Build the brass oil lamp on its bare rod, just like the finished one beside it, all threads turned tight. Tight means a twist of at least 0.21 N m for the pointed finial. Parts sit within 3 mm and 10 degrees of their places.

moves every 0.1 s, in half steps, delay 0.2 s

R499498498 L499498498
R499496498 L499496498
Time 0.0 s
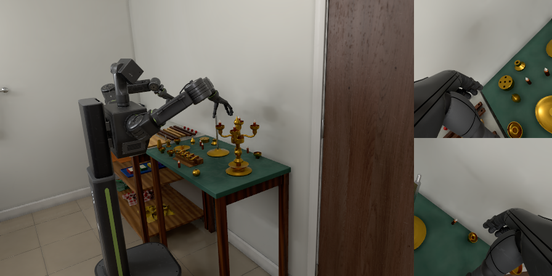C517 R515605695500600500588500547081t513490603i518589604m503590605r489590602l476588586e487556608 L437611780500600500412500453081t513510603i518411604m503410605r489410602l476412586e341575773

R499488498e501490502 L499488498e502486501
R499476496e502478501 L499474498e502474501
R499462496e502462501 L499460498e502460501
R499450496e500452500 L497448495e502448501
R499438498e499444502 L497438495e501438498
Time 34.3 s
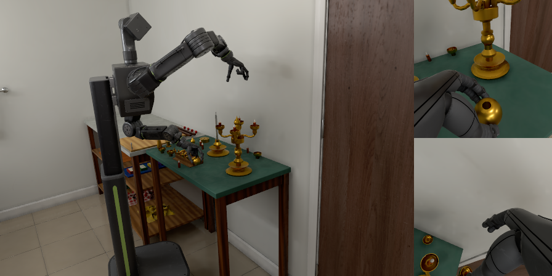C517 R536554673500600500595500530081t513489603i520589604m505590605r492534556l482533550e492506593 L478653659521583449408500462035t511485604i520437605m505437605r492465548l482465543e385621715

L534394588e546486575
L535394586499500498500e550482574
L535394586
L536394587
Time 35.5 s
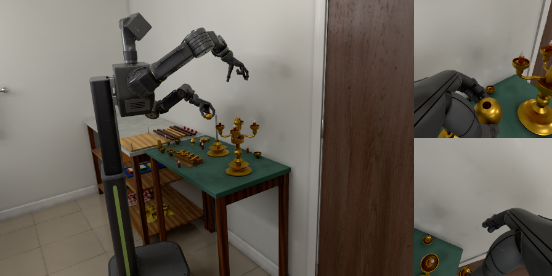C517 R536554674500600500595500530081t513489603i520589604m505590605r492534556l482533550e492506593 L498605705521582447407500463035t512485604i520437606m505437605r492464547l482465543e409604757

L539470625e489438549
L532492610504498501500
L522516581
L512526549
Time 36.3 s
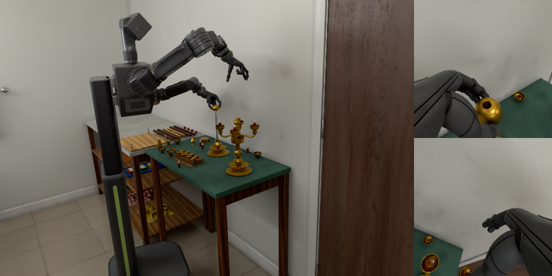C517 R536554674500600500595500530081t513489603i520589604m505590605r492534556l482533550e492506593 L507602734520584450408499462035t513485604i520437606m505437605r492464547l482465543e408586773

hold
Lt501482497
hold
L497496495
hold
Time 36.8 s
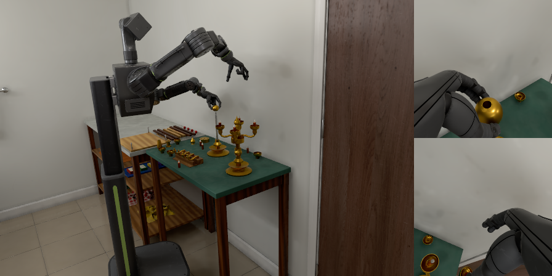C517 R536554674500600500595500530081t513489603i520589604m505590605r492534556l482533550e492506593 L507602734520584450408500462035t513485604i520437606m505437605r492464547l482465543e408586773

hold
hold
hold
L499506498502500499500
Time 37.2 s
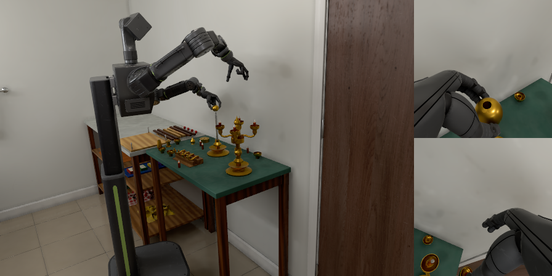C517 R536554674500600500595500530081t513489603i520589604m505590605r492534556l482533550e492506593 L507602734520584450408500462035t513485605i520437606m505437605r492464547l482465543e408586773

L496518499504498499500
L496530499
L497536497
L499542498502500501500
L499550498
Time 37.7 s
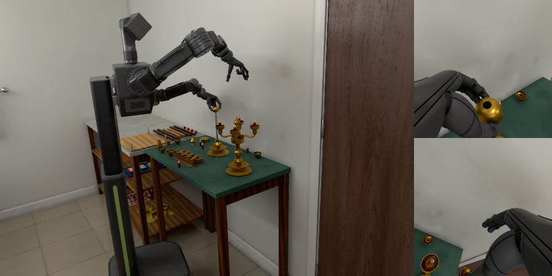C517 R536554674500600500595500530081t513489603i520589604m505590605r492534556l482533550e492506593 L507604734521585451408500461035t513485605i520437606m505437605r492464547l482465543e407587772

L498564499
L496578499
L496588499
L497590497t501482496
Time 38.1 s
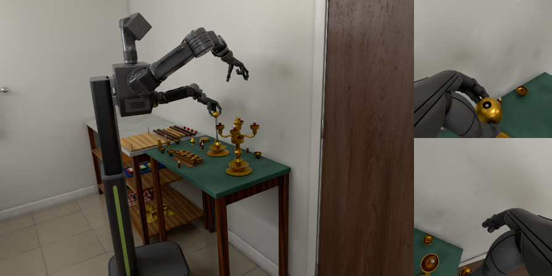C517 R536554674500600500595500530081t513489603i520589604m505590605r492534556l482533550e492506593 L507613734521585452408500461035t513485605i520437606m505437605r492464547l482465543e406590771

L497592497
L496592499
L496588499
L496582499
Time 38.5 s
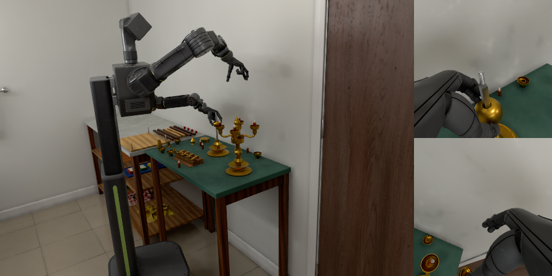C517 R536554674500600500595500530081t513489603i520589604m505590605r492534556l482533550e492506593 L507628734521585452408500461035t512485605i520437606m505437605r492464547l482465543e404594767

L497568497
L496552499
L496530499
hold
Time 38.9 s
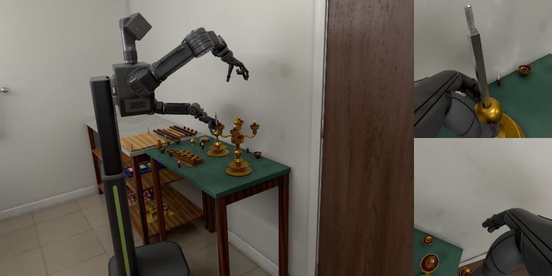C517 R536554674500600500595500530081t513489603i520589604m505590605r492534556l482533550e492506593 L507642734521585452408500461035t512485605i520437606m505437605r492464547l482465543e403599763

hold
hold
Lt501483496i498510498m501509497
hold
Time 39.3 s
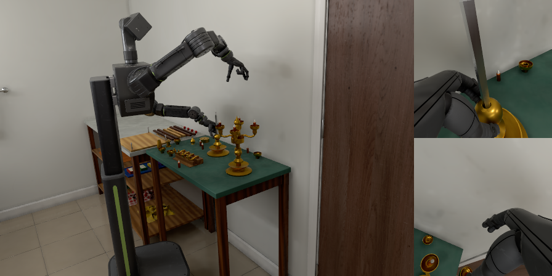C517 R536554674500600500595500530081t513489603i520589604m505590605r492534556l482533550e492506593 L507646734521585452408500461035t512485605i520437606m505437606r492464547l482465543e403600762

Lt500491499i499505499m500505499
Lt500500501i501500500m499500500
L498492501t500501500i500499500m499499500
L495490503t500501500i500499500m500499500
L493476511t500502500i500498500m500498500
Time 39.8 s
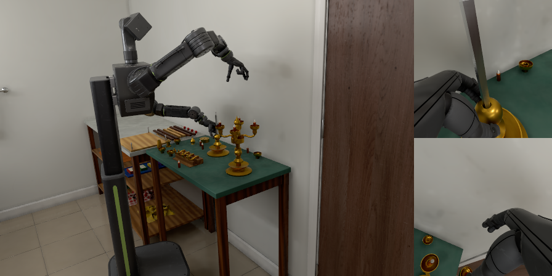C517 R536554674500600500595500530081t513489603i520589604m505590605r492534556l482533550e492506593 L507646734521585452408500461038t512486605i520435606m505436606r492464547l482465543e403600762

L488458522t500503500i500498500m500498500
L470452535500494500500t500508500i500493500m500493500r500500502l500501502
L443462551502484501500r500501503l501502503
L413480559504472501500r500502506l500502505e413466530
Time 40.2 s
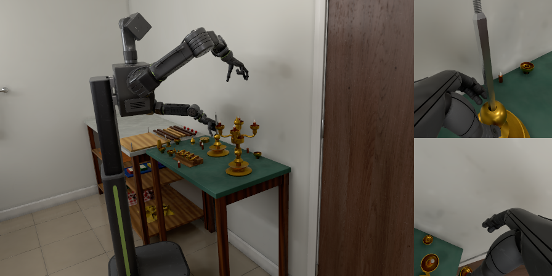C517 R536554674500600500595500530081t513489603i520589604m505590605r492534556l482533550e492506593 L506642736521585452408500461043t512488605i520433606m505433606r492464547l482465543e402598764

L391496564505462504500
L379504564505458504500r500500503l500500503
L372510565505454504500r500500502
L372514565505454504500r500500502l501500501
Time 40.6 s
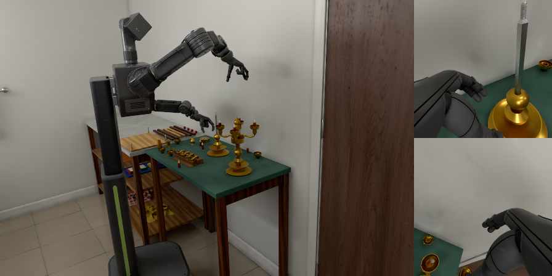C517 R536554674500600500595500530081t513489603i520589604m505590605r492534556l482533550e492506593 L492639746527586458416500446054t512494605i520427606m505428606r492466553l482467548e389593769

L371518562505454504500l501500501
L372522560505452505500
L370524560505452505500r500500501l500500501
L370528560505452505500
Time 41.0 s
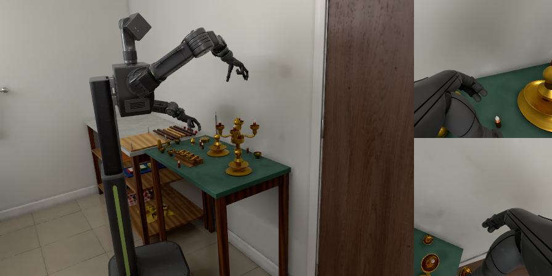C517 R536554674500600500595500530081t513489603i520589604m505590605r492534556l482533550e492506593 L472642758535588468432500427055t512495605i520427606m505428606r492466555l482467549e369587768

L369532562506454508500
L369536562506456508500
L372540560504456507500
L374544561504458507500e437496427
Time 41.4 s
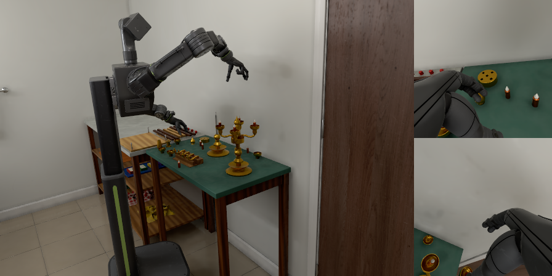C517 R536554674500600500595500530081t513489603i520589604m505590605r492534556l482533550e492506593 L451646768539590479453500412055t512495605i520427606m505428606r492466555l482467550e352585758

L375548561504458509500e449496434
L387546556502464509500
L404542546502470509500
L431532533500478506500
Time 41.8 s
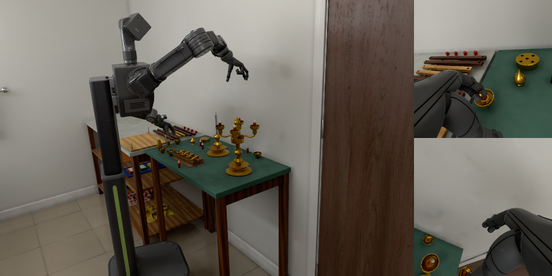C517 R536554674500600500595500530081t513489603i520589604m505590605r492534556l482533550e492506593 L431653778539591490475500403055t512495605i520427606m505428606r492466555l482467550e341583746

L460518518
hold
hold
hold
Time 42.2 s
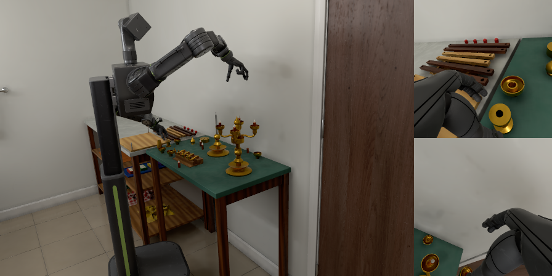C517 R536554674500600500595500530081t513489603i520589604m505590605r492534556l482533550e493506593 L420658784537593494486499401055t512495605i520427606m505428606r492466555l482467550e337583740

hold
L507516496i500501499m500503499
L514532495t500498499i500503499m500505499
L520544495i500504500m500505500
L518546495t500497499i500506500m500505500
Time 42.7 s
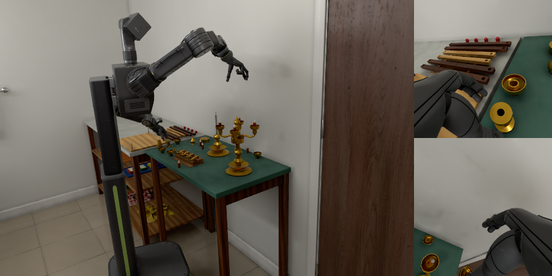C517 R536554674500600500595500530081t513489603i520589604m505590605r492534556l482533550e493506593 L420660784537593495487500401053t512494605i520428605m505429605r492466555l482467550e337584740

L516540496t500495500i500505500m500505500
L511530497t500494500i500505500m500505500
L507518498i500505500m500505500
Lt500495500i500505500m500505500
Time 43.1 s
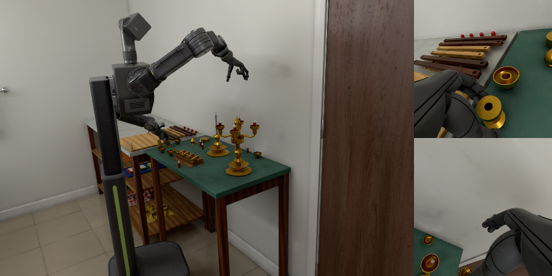C517 R536554674500600500595500530081t513489603i520589604m505590605r492534556l482533550e493506593 L424667784537593495487500401043t512490604i520434605m505436605r492466555l482467550e342591738

Lt500496500i500505500m500505500
L499498498t500496500i500505500m500505500
Lt500496500i500505500m500505500
Lt500496500i500505500m500505500
